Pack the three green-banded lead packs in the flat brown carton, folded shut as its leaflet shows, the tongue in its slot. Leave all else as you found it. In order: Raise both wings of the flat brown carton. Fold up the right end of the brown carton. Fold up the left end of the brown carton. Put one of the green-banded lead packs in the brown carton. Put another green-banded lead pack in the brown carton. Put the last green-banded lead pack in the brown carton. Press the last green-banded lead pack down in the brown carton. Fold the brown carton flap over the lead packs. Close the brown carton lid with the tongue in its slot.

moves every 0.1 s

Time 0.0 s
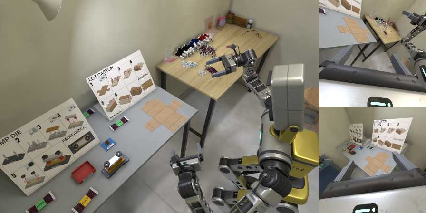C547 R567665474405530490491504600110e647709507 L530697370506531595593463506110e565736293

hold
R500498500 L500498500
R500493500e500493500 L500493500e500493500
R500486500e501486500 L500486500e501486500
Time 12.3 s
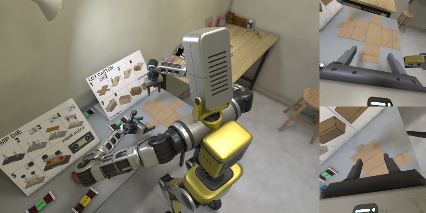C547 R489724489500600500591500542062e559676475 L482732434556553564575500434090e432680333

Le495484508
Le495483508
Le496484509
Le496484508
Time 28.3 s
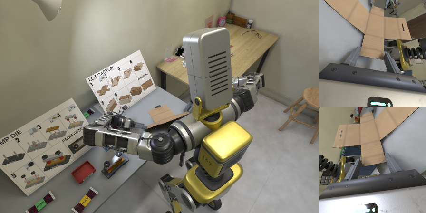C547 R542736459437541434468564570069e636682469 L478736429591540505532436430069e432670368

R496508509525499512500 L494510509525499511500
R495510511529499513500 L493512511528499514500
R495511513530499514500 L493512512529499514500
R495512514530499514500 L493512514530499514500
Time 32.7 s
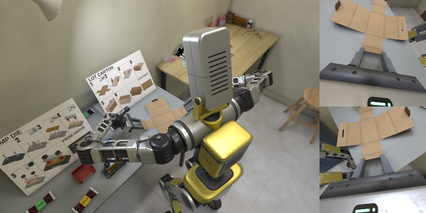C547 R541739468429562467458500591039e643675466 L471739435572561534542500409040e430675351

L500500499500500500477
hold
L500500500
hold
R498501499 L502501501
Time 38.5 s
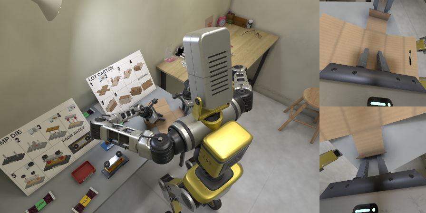C547 R539745467492600496458500591026e613678481 L505743451565570530543500410025e436672379

R494500497
R495499498
R496494498499500502500
R495489498498500505500
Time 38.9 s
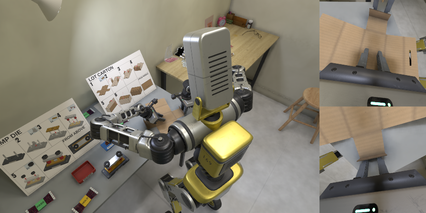C547 R537744466492600496458500591026e611679482 L505743451565570531543500410025e436672379

R493485497495500512500
R490483496492500518500
R486483494490499522500
R483485492489499524500
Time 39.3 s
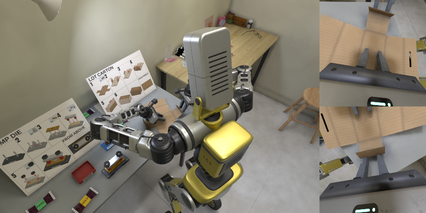C547 R533737464469594485457500591026e621677479 L505743451565570531543500410025e436672379

R479488490488500525500
R475492488488500525500
R473499487489500524500
R473506487490500522500
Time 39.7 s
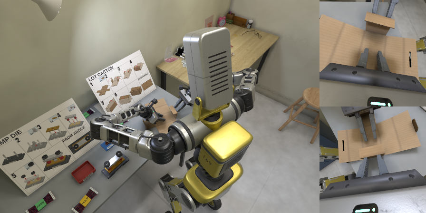C547 R523733459438573471457500590026e628680475 L504743451565570531543500410025e436672379

R476512489491500519500
R480513492493500515500
R487513495496500509500
R493510497
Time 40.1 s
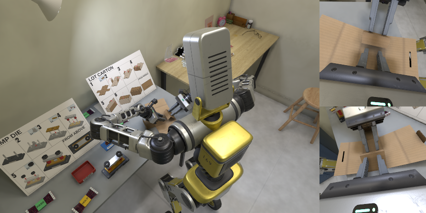C547 R515738455424554464457500590026e626689473 L505743451565570531543500410025e436672379

R502500501500500499500
R510489505501500497500
R516487508502500496500
R519490508502500496500
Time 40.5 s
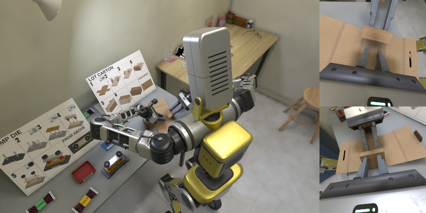C547 R518735457425557465457500590026e629686472 L505743451565570531543500410025e436672379

R521494509502500495500e515484497
R520497509502500495500e513485497
R513500506e508491498
hold
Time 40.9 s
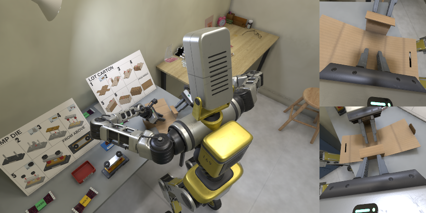C547 R526733460429562467458500591026e634681471 L505743451565570531543500410025e436673379

hold
hold
hold
R496489498504500491500 L492490495498500504500
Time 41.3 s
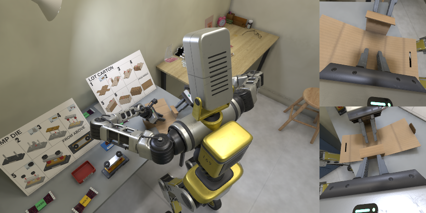C547 R526734460429562467457500591026e634681471 L504743451565570531543500410025e436673379

R493478497508500482500 L483478491496500507500
R488477496509500479500 L472473488494500513500
R484484494509500480500 L463479483492501518500
R477495491508501483500 L457485481491501521500e501457494
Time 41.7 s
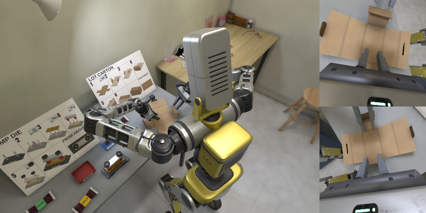C547 R521725458449582475457500590026e621677479 L493734445551583524542500409025e434657375

R472505488507501486500 L455493480490500522500e504463497
R475515489505500489500 L457503481490500521500e503479498
R482522492504500491500 L463513483490500520500e501497501
R489528495503500494500 L475521489492500517500e503506510
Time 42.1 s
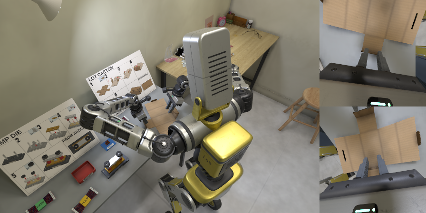C547 R511731454464592483458500591026e600678484 L476735437523597511542500409025e435647374

R493531496502500496500 L489525495494500514500e507508519
R497528498501500497500 L498524498495500509500e506512518
R498521499501500498500 L501519500497500505500e503515511
R499515499 L501511501e501510505
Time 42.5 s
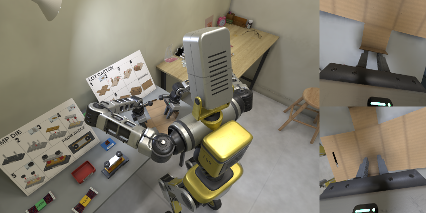C547 R509742453469594485457500590026e594683483 L473744436509600504543499410025e437652380

R500512500 L501504500e500505501
R500506500 L503500501
L505500502
L507500503
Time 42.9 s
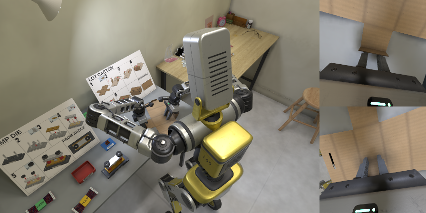C547 R509744453469594486457500590026e594684482 L473745436508600503543500410025e437654381

R500504500 L508499504
L508494504502501497500
L509488504503501494500
L511484505506500487500
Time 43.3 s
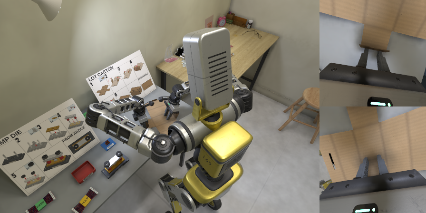C547 R509744453470594486458500591026e594684482 L474743437510599504543500410025e437653380

L515483506509500480500
L519484508511500476500
L520486509511500475500
L521488510512500474500
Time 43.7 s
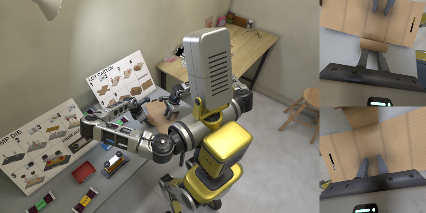C547 R509744453469594486458500591026e594684482 L481736440540590518542499409025e432659369

L523491511512500474500
L525497512511500476500
L526503512510500478500
L523508511509499481500
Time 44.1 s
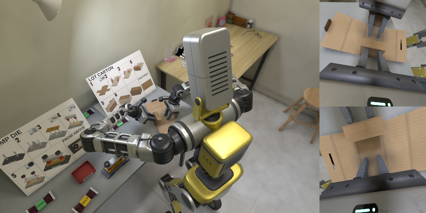C547 R509744453469594486458500591026e594684482 L490734444565569530542500409025e431674363

L519511510507499485500
L513512507504500491500
L508510503502500496500
L498499499500500500500
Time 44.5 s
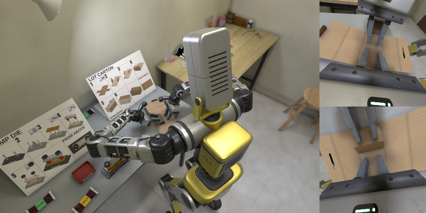C547 R509744453469594486458500591026e594684482 L498738448577553536543500410026e434684364

L489489495499500502500e495486495
L483487493498500504500
R500502500 L481491491498500505500
R501488500499500502500 L479495491498500505500
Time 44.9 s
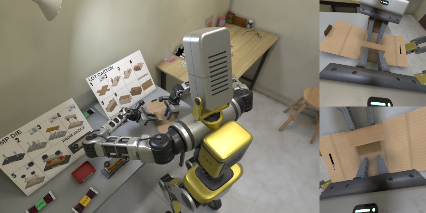C547 R509744453469594486458500591026e594684482 L492734445574557535543500410025e431678360

R503472501498500504500 L478497490497501504500
R505462503498500505500 L478489490498501504500
R507463503497500505500 L478481490498500504500
R514469506496500508500 L480474491
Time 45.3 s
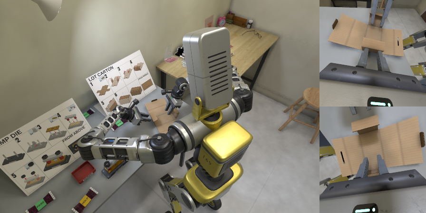C547 R511730454463591483458500591026e601678484 L482729440570563533542500409025e430673355

R523477510495500512500 L482473492
R532485514493500516500 L488478494500500501500
R537490516491499517500 L493487497
R538491517491499518500 L497494499
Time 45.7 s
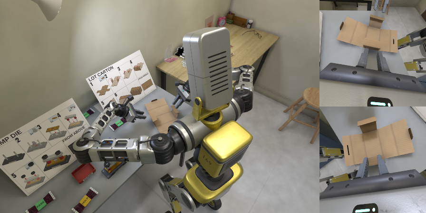C547 R524723459445579474457500590026e626676477 L476720437569564533543500410025e429669350

R536492516492500517500
R526494512495500512500
R515496508497500507500 L500501500
R506499504
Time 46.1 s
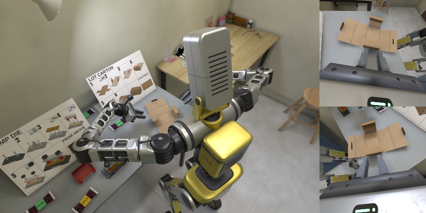C547 R535720465431565468458500591026e642672467 L476720437569564533543500410025e429668349

R502500501500500501500
hold
hold
L473504504495494508539
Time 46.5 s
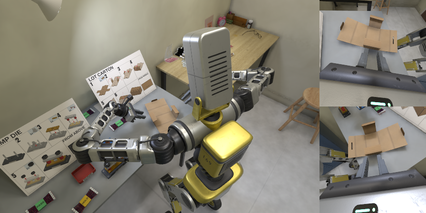C547 R536720465431564468458500591026e643671467 L476720437569564533543500410025e429669349

L446508507491487516500e499483503
L435509508489484519500e499480505
L436510507488484518500e500484510
L443508506488485516500
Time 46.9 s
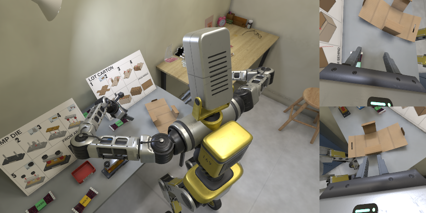C547 R536720465431564468458500591026e643671467 L454723440548581534558499419064e429662351

L452506505489488514500
L467505503492492510500
L482502502496495506500
L492501500
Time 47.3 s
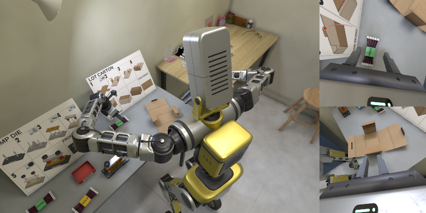C547 R536720465431564468458500591026e643671467 L436725441527592527571500430064e429659356

hold
L500500500499500500500
hold
L500500501500500500500
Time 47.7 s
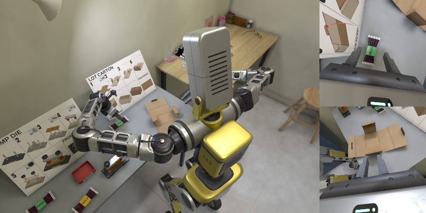C547 R536720465431564468458500591026e643671467 L435725441527593526571499430064e429659357

L500503500
L502518501500501500500
L503533501
L502536501500501500500
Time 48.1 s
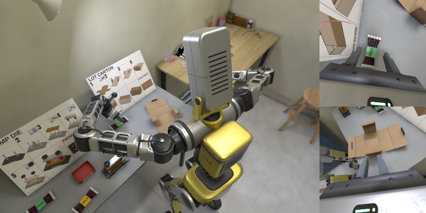C547 R536720465431564468458500591026e643671467 L436733442527593526571499429064e429662358

L502530501
L501523501
L500518500
L500510500
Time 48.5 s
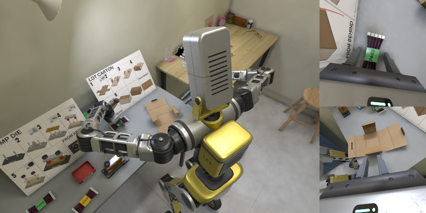C547 R536720465431564468458500591026e643671467 L436744442527593526570499429064e430667361

hold
hold
L500500500500500500462
hold
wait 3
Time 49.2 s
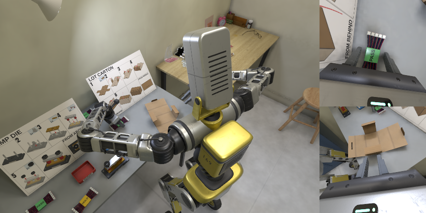C547 R536720465431564468458500591026e643671467 L436744442527593526570500429056e430667361

hold
hold
hold
L501497500
L503484501500501500500e499490499
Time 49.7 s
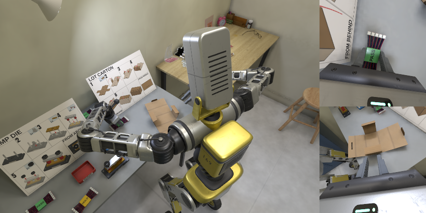C547 R536720465431564468458500591026e643671467 L437744442527593526570500429039e430667361

L506469503e498482498
L519465508500503500500
L533469513500505500500
L547475519500508500500
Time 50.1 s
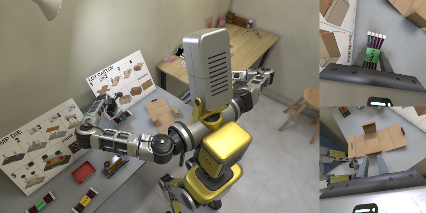C547 R536720465431565468458500591026e643672467 L442732444528593526568500427039e430660362

L556480523500509500500
L562485526500509500500
L563489526500509500500e516492541
L563493526500510499500e520494543
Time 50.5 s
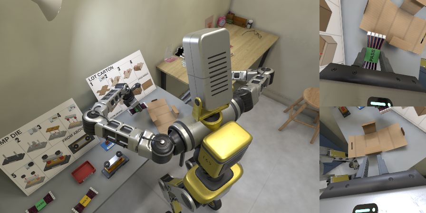C547 R536720465431565468458500591026e643672467 L470724456531593521556500417039e435656377

L562496525501510499500e523497542
L556500522501509500500
L546501519501507500500
L531502513500504500500
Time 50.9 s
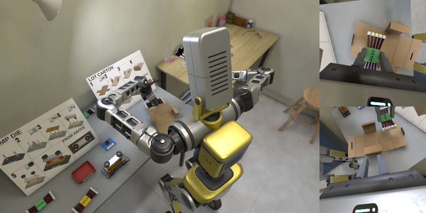C547 R536720465431564468458500591026e643671467 L494723466533593517545500411039e445656394

L517503507500502500500
L507502503
hold
hold
